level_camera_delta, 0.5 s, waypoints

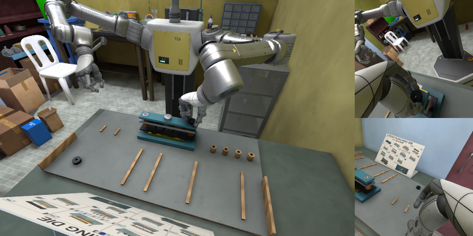R -329 365 645, 33 94 -9, -11 -6 -99, 16, tips 16 28 122, 17 74 124, 7 47 80, -11 44 71. L 61 392 474, -1 100 0, 62 0 -78, 26, tips 15 -30 134, 26 -72 135, 6 -73 135, -11 -46 60. Base. Camera 517, 1 63 78, 100 -2 0

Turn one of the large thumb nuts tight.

R500500500i500500500m500500500r500500500 L500500504501423500512t499508499i500495500m500495500r500501506 B500500500
